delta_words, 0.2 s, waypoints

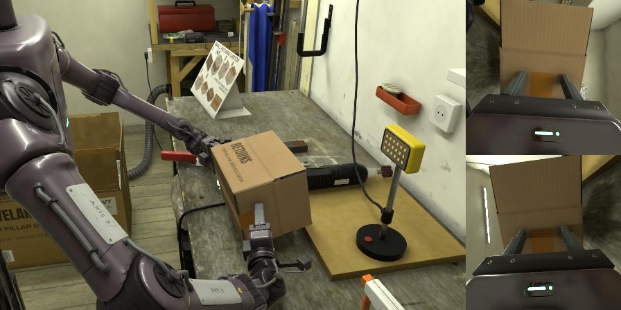R 78 615 787, 3 -4 100, 18 98 3, 71. L -1 612 1051, 54 -8 -84, -20 -98 -3, 71. Base. Camera 765, 1 48 88, 100 -1 0

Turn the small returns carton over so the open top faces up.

R left 5 up 9 away 13 tipaway 4 ccw 5 tipright 12 close 1 L right 4 up 4 near 11 tipaway 5 cw 5 tipright 11 close 1 B500500500
